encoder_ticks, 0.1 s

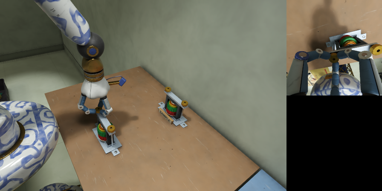R joints -21 15 -24 136 11 32 120, 368 -10 949, -1 0 -100, -68 -73 1, 20, tips 0 -19 132, 16 7 132, -13 12 132. Torso joints 582. Base. Camera 216 -487 1430, 45 63 -64, 84 -54 6
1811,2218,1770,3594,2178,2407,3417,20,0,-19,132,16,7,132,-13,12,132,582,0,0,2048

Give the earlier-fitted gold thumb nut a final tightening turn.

1811,2216,1768,3591,2176,2409,3420,20,0,-21,132,17,8,133,-13,12,133,582,0,0,2048
